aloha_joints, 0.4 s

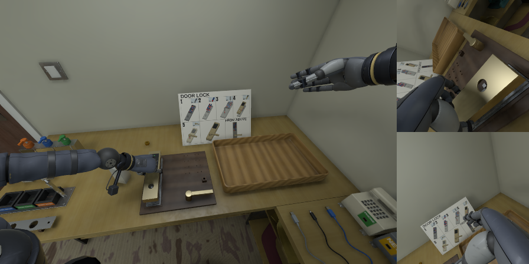R joints 72 43 -34 106 -109 78 -88, 582 -125 1298, 13 84 -53, 95 -26 -19, 96, tips 15 -12 123, 21 106 124, 4 106 125, -13 107 122, -28 104 102. L joints 67 80 -102 111 83 -20 -46, 455 326 872, 31 13 -94, -39 92 0, 32, tips 14 -17 124, 15 -84 125, 6 -45 63, -10 -43 56, -22 -42 51. Torso joints 753. Camera 131 22 1472, 72 19 -67, 26 -97 0
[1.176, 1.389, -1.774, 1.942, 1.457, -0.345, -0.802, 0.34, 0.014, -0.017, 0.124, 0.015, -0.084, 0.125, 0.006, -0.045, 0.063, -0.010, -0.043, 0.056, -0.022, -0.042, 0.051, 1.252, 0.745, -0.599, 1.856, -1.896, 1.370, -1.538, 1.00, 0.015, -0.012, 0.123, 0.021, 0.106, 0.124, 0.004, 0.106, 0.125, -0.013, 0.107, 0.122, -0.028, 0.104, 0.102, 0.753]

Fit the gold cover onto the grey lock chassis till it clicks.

[1.131, 1.348, -1.789, 1.898, 1.408, -0.296, -0.767, 0.17, 0.018, -0.061, 0.107, 0.022, -0.032, 0.106, 0.006, -0.045, 0.063, -0.010, -0.043, 0.055, -0.021, -0.041, 0.051, 1.252, 0.746, -0.598, 1.858, -1.895, 1.370, -1.538, 1.00, 0.015, -0.012, 0.123, 0.021, 0.106, 0.124, 0.004, 0.106, 0.125, -0.013, 0.107, 0.122, -0.028, 0.104, 0.102, 0.753]
